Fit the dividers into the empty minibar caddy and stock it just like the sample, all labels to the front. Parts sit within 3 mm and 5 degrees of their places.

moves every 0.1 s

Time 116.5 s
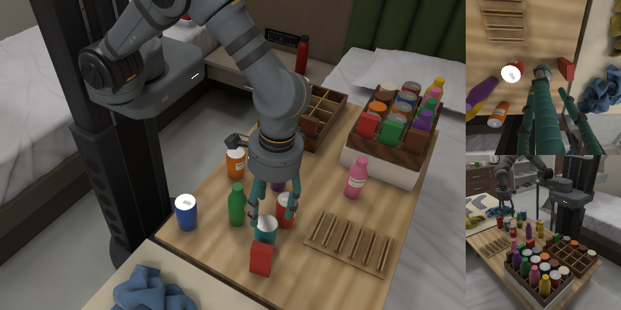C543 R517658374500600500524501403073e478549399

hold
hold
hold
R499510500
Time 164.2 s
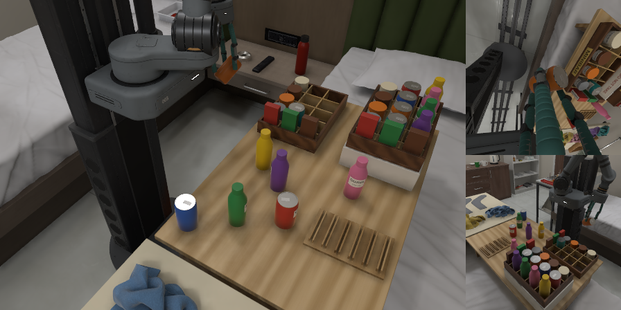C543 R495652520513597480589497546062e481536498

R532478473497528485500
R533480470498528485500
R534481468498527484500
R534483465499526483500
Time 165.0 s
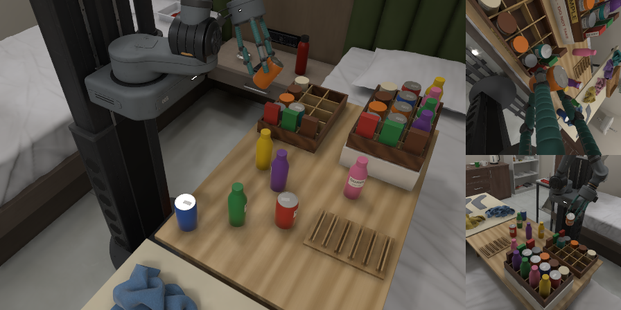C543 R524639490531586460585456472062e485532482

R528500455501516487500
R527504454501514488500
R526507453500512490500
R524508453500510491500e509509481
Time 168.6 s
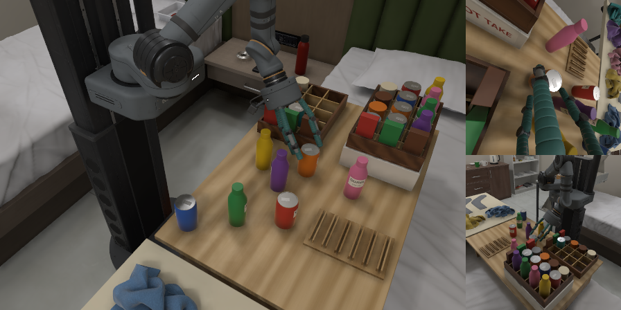C543 R548673439539578451549437440077e509558468

R500468497514508505500
R502473497517513505500
R503480497518516505497
R503485497518519504500
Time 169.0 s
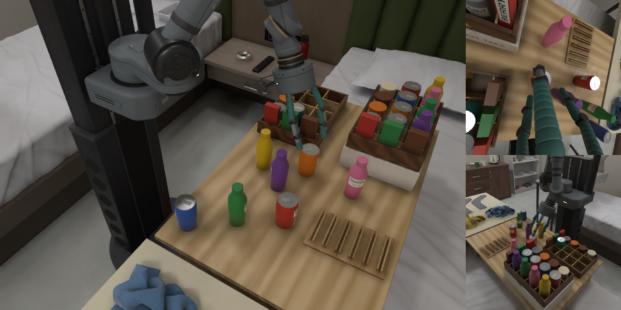C543 R549660438524592468538461416076e505542454

R503489497517520503500
R503492497515521503500
R503495497513523503500
R503499498512524502500
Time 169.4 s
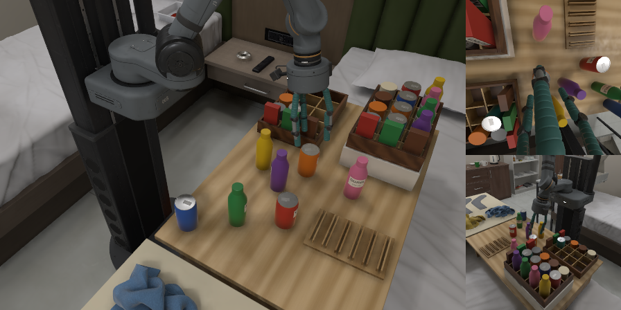C543 R550657436513598483508482402074e505538447

R503501499511524502500
R502502498509524502500
R502503497508525502500
R502504497507525503500
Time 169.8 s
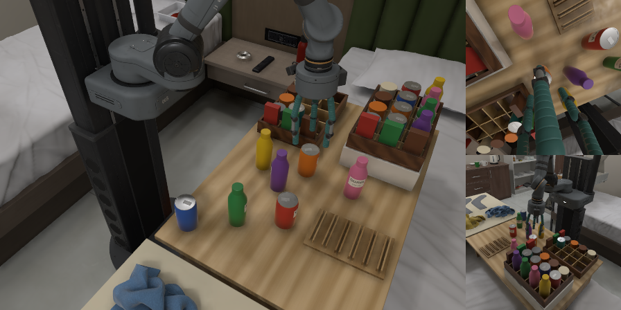C543 R551658436506599492476494403074e508540442

R502504497507525503500
R502505498505523502500
R501505498504519502500
R500502500502511501500
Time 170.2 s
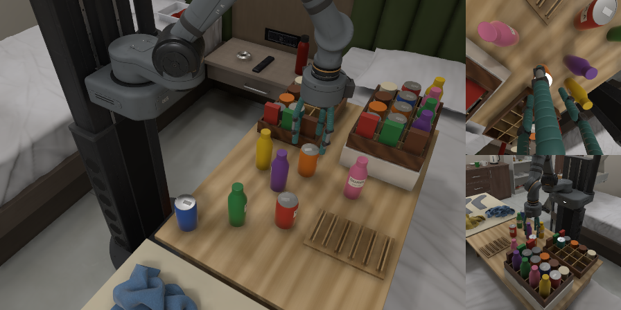C543 R552660434500600500443500418074e512543439

R500500500
hold
hold
R500512500
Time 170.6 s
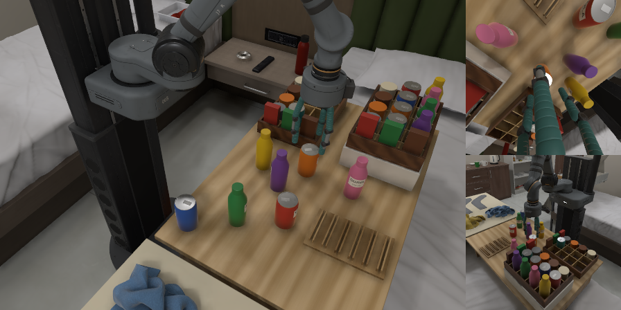C543 R552661434500600500442500419074e512543438

R500524500
R500528500
R500524500500500500460
R500515500500500500460
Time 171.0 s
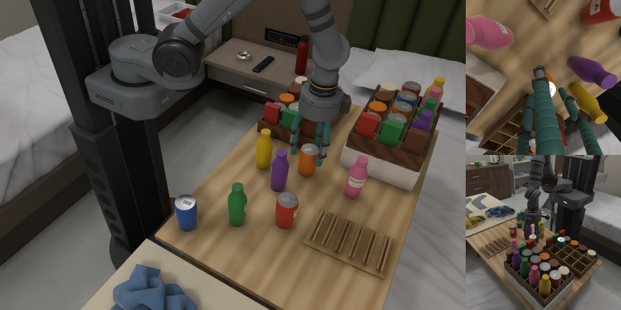C543 R552671435500600500442499419073e519548438

R500505500500499500460
R500501500500499499460
R500500500500500499460
R500500499500500500460
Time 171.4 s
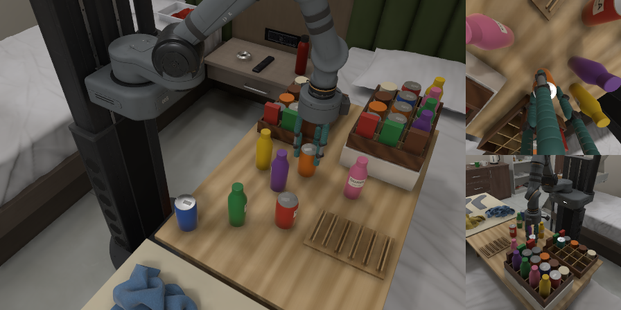C543 R552672434500600500442500418052e520549438

R500500500500500500490
R500500500499500500490
R500500500499500500490
hold
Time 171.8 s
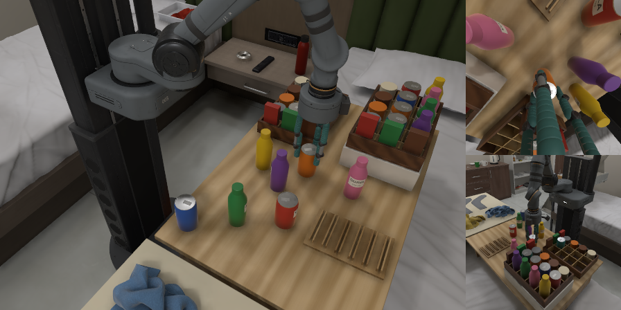C543 R552672434500600499443499418051e520549438

hold
R500486500
R500471501500499500500
R500458505500494500500
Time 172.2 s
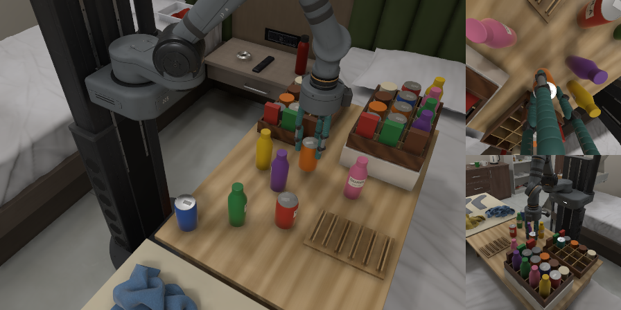C543 R552666435500600499443499418051e516545438

R500451510500488500500
R501451518500479501500
R503456525500471501500
R503466529500465501500
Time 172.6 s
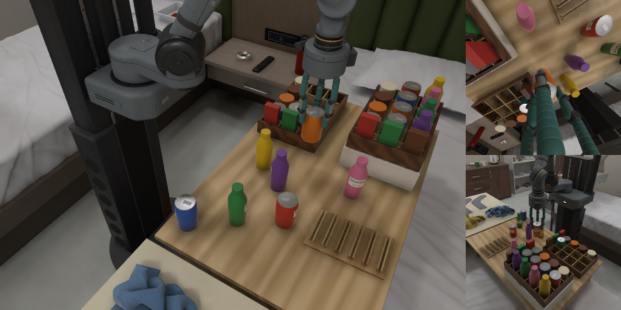C543 R553644443501600499476499403051e505537443

R503475531500463501500
R503482531500462501500
R503486531500462500500
R502490531501462500500
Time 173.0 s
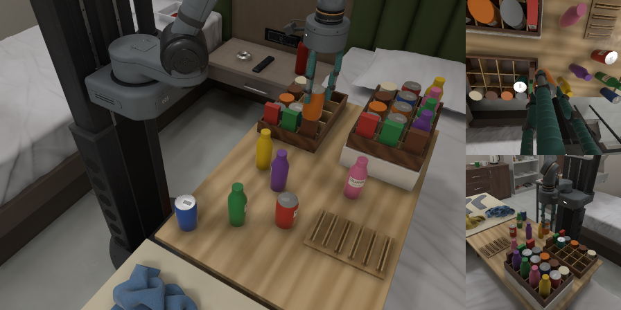C543 R554637456501600499533499406051e502535449

R502493531501462501500
R503496532500462501500
R503499532500463500500
R502502532501463500500
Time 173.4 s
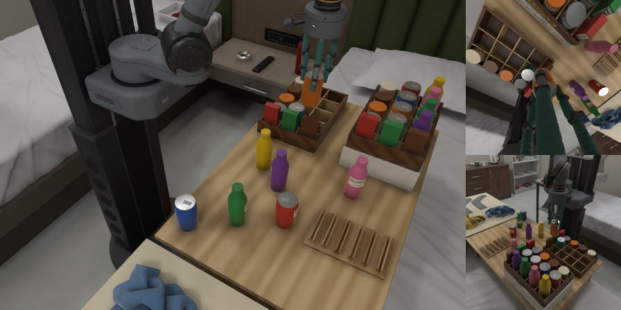C543 R555635470500600499579499439051e504536456

R502505531501462500500
R502508531501462500500
R503511533501462500500
R503514533500463500500
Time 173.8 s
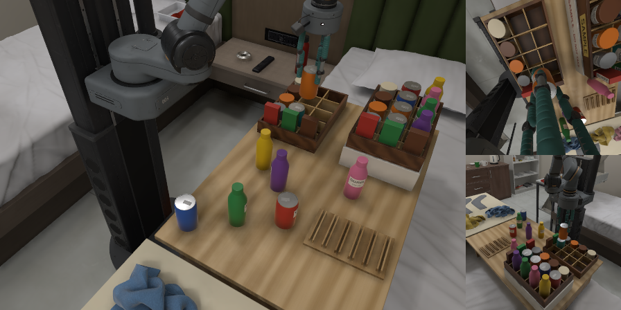C543 R556639483500600500599500485051e508539463

R502517531500464500500
R502520523501472499500
R501521515501482499500
R500513506501491500500
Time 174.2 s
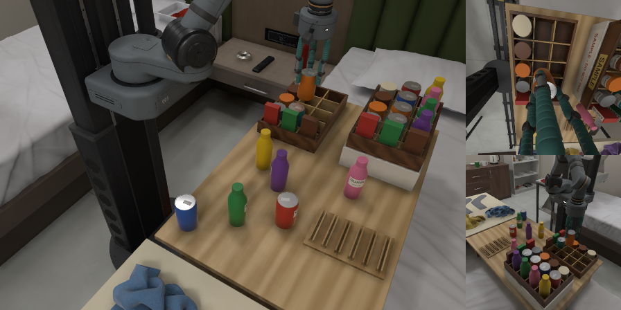C543 R557648494500600500596500529051e513543470

hold
hold
hold
R500500500
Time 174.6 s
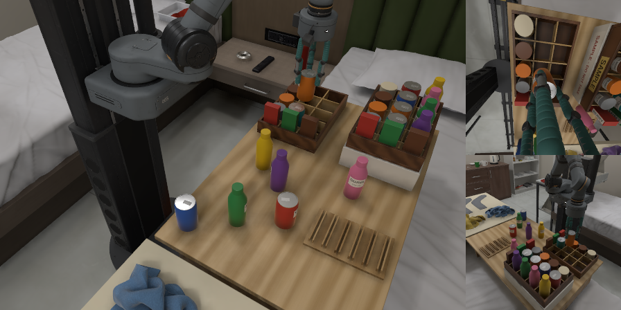C543 R557649494500600500595500530051e513543471

R500506500
R500517500499501500500
R500524500
R501525501
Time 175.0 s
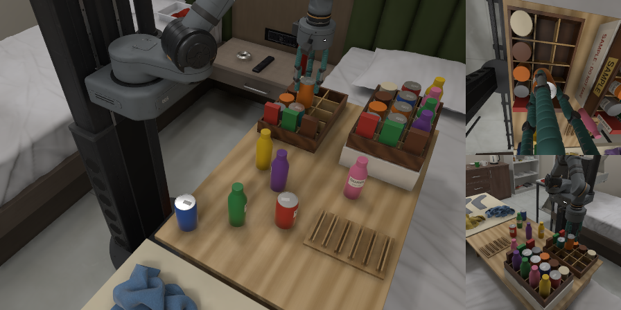C543 R557657494500600499596501529051e516546472

R500524500
R499522500
R500521500
R500521500
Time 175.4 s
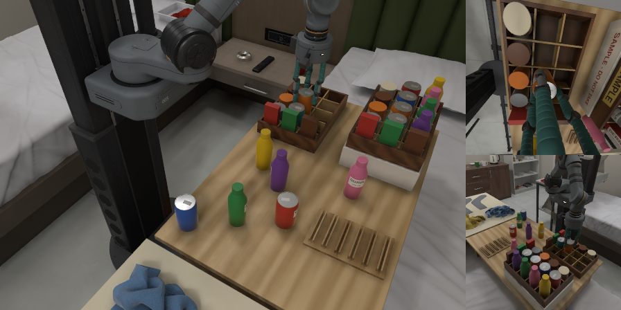C543 R557667494500600499596501529051e520551474

R500517500
R500509500
R500503500
hold
